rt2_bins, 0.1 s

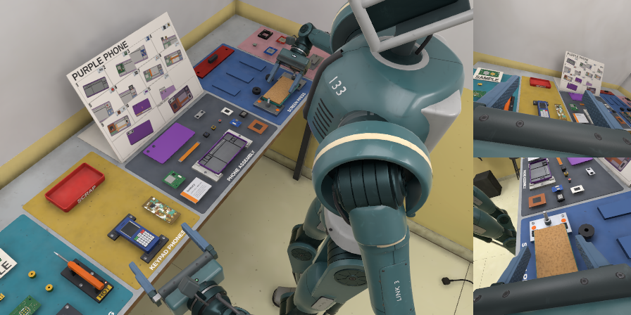R 244 -523 50, 30 75 -59, 93 -38 0, 78. L 380 309 268, 80 -59 -7, -58 -80 12, 110. Base. Camera 197 677 993, 10 -65 -75, -97 -22 6

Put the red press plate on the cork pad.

0 144 122 132 128 128 107 74 128 128 128 128 128 128 0 128 128 128
